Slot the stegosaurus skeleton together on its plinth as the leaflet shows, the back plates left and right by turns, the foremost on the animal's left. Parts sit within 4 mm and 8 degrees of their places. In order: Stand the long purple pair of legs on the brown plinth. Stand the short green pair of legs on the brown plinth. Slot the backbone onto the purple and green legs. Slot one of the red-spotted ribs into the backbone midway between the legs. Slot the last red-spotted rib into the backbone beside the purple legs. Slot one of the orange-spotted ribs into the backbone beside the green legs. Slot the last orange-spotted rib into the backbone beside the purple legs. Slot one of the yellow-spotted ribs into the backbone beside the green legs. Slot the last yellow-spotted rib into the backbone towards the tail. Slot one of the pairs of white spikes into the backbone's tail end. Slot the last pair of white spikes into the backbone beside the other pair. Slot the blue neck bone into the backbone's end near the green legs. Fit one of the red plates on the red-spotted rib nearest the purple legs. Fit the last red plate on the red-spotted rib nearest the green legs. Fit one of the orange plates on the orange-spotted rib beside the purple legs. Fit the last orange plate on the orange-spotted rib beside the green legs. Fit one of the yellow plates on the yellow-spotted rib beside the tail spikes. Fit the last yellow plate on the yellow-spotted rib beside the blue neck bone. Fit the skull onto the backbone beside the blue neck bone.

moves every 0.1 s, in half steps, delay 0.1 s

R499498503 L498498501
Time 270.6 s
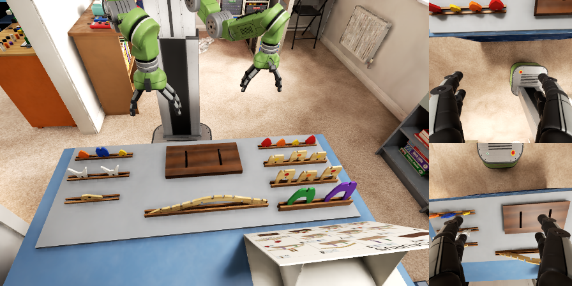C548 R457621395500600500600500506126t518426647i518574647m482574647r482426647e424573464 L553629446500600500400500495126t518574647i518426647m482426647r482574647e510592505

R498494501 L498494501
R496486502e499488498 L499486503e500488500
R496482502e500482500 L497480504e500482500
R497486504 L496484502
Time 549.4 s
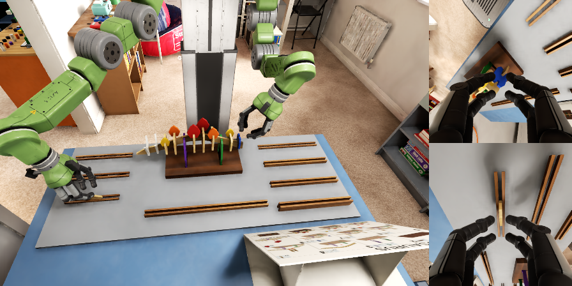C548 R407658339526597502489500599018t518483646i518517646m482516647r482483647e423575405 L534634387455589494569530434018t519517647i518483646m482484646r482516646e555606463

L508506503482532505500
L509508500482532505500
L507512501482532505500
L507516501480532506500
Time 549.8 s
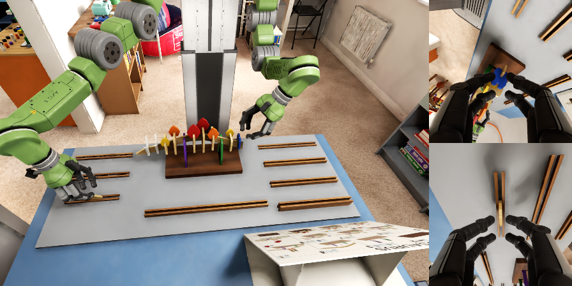C548 R407658339525597502489500599018t518483646i518517646m482516647r482483647e423575405 L536636387452587494553524419018t519517647i518483646m482484646r482516646e556607463

L507522501480532506500
L510528502480532506500
L510534502480532506500
L508540503479530504500
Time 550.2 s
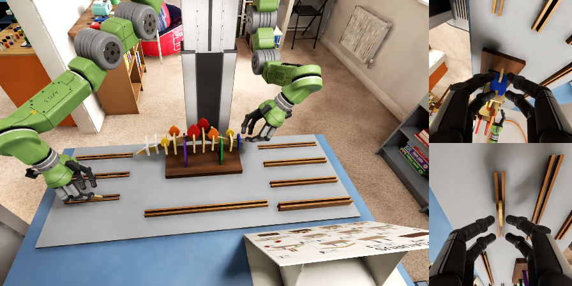C548 R407658339525597502489500599018t518483646i518517646m482516647r482483647e423575405 L537641387447584494532513406018t519517647i518483646m482484646r482516646e556611463

L507542501481526503500
L505540502484522504500
L504534503488516504500
L501528502492510502500
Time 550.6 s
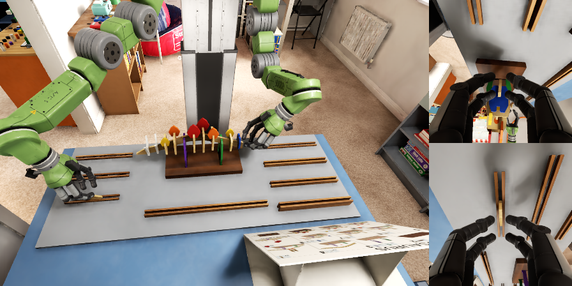C548 R407658339525597502489500599018t518483646i518517646m482516647r482483647e423575405 L538649386443582494514502401018t519517647i518483646m482484646r482516646e557615464

L498522501
L494516501
L494510501
L496504502
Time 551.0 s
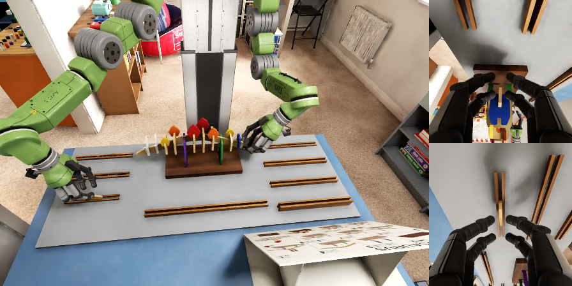C548 R407658339525597502489500599018t518483646i518517646m482516647r482483647e423575405 L537654386443582494511500401018t519517647i518483646m482484646r482516646e557617464

hold
hold
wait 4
R503504505 L498502501
R503512505502500499500e499510498 L494504501t500497500i500502500m500502500r500499500
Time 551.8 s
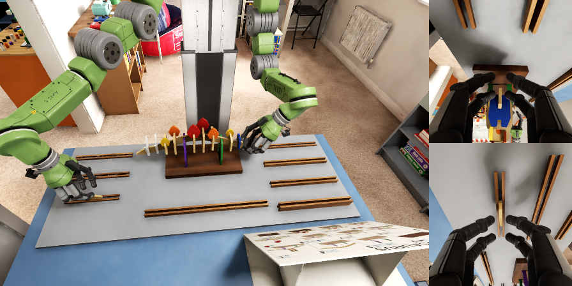C548 R407658339525597502489500599018t518483646i518517646m482516647r482483647e423575405 L536655386443582494511500401018t519517647i518483646m482484646r482516646e557617465

R503520505 L494504501t500495500i500504500m500504500r500496500
R502520504t500502500i500498500m500497500r500503500
R501514502t500504500i500495500m500495500r500505500 Lt500495500i500504500m500504500
R502510504t500504500m500494500 Lt500495500i500504500m500504500r500496500
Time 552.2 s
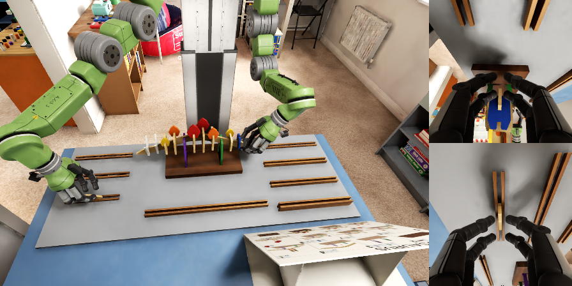C548 R407662340526596503489499599016t518484646i518516646m482515647r482484647e422577404 L535655386443582494511500401010t519512647i518486646m482487646r482513646e556619464

R502502504t500504500i500495500m500494500r500505500 Lt500495500i500504500m500504500
Rt500504500i500495500m500494500r500505500 Lt500495500i500504500m500504500r500496500
Rt500504500i500495500m500494500r500505500 Lt500496500i500504500m500502500r500496500
Rt500504500i500495500m500495500r500505500 Li500504500m500499500r500501500
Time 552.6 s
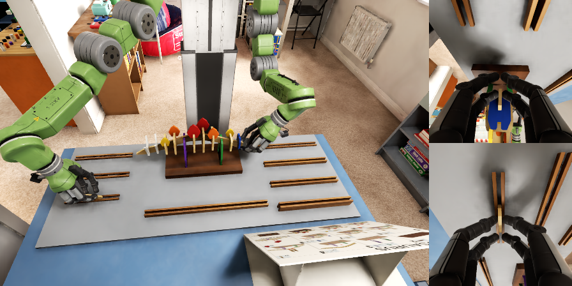C548 R407663340526597503489500599005t518489646i518510647m482509647r482490647e422577404 L535655386443582494511500401000t519506647i518491646m482490647r482510646e556619465

Rt501500500i500499500m500498500r500503500 Li500504500m500499500r500501500
Rt500510495i500485493m500485492r500514493 Lt500497498i500504498m500505498r500496498
R504490503t500519489i500471483m500472482r500527483 Lt500488494i500515492m500518492r500483493
R506478503t500526484i500463474m500463473r500536474 Lt500494497i500508496m500510496r500491497
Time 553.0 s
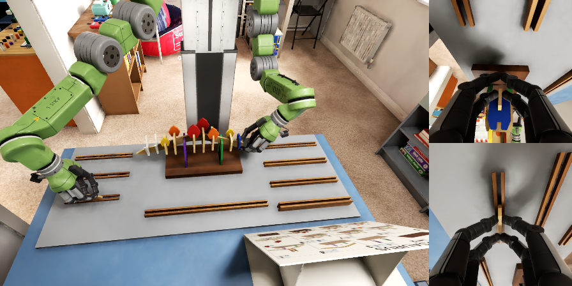C548 R407663340526597503489499599001t519491646i518508646m482505646r482494646e422577404 L535655386443582494511500401000t519505647i518492647m482490647r482510646e556619464

R513468504m500465474 Lt500497499i500504498m500505498r500495499
R528464506t500525485m500465474 Lm500505498
R552462509 Li500503498
R574460511 Lr500495498
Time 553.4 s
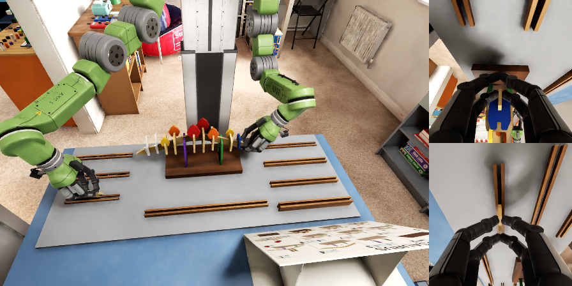C548 R410657340526597503489500599000t519492645i518507646m482504646r482495645e424578406 L535655386443582494511500401000t519505647i518492646m482491646r482509647e556619465

R594458517
R608454516 Li500504499
R614454520502498499500 Lt500498499
R615452522
